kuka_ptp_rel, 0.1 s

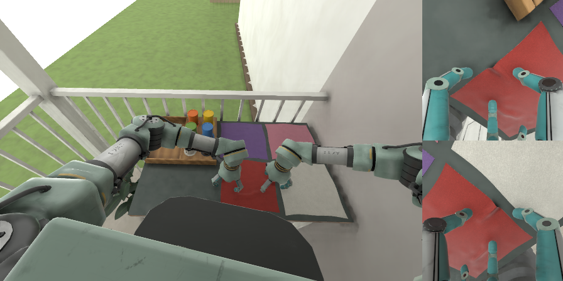R joints 75 36 -113 102 -132 74 33, 434 -187 34, 0 -2 -100, -94 -34 1, 82, tips 0 -49 147, 42 24 147, -42 25 147. L joints 65 12 -100 95 -144 94 57, 403 3 32, -1 2 -100, 100 -4 -1, 82, tips 0 49 147, 42 -24 147, -42 -25 147. Torso joints 455. Base. Head 12 52. Camera 97 15 706, 61 12 -79, 20 -98 0

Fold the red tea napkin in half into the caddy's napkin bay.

R: PTP_REL {A1 0.21, A2 0.20, A3 -0.31, A4 -0.07, A5 0.10, A6 -0.24, A7 -1.19}
R: GRIP(81.6)
L: PTP_REL {A1 0.13, A2 0.31, A3 -0.40, A4 0.37, A5 0.03, A6 -0.23, A7 -0.80}
L: GRIP(82.1)
